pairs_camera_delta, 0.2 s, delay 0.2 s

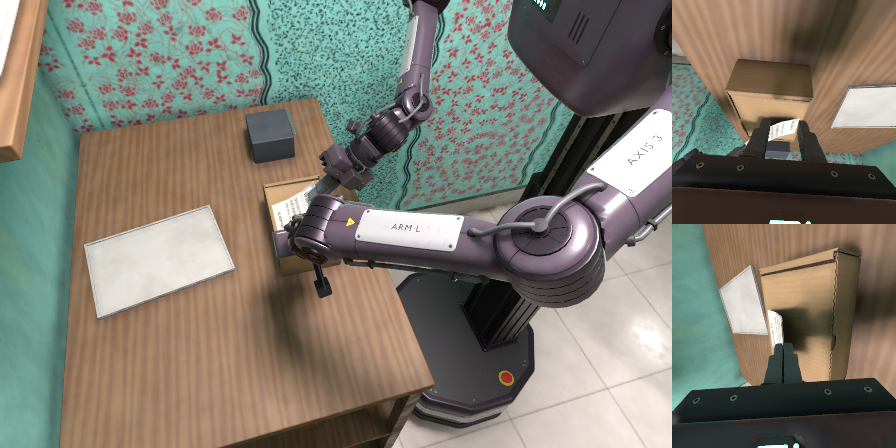R -44 -62 991, -70 57 43, 66 29 69, 0. L -71 30 911, -18 4 98, -96 19 -19, 35. Base. Camera 1684, 3 -61 -79

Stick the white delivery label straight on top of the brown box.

R: position x=+6 y=+15 z=+23 rotation rx=-0.1 ry=+0.0 rz=+0.0 | L: position x=-13 y=-38 z=+43 rotation rx=+0.1 ry=+0.2 rz=+0.0 grip=+3 | base forward=+0 left=+0 turn_left=+0.0
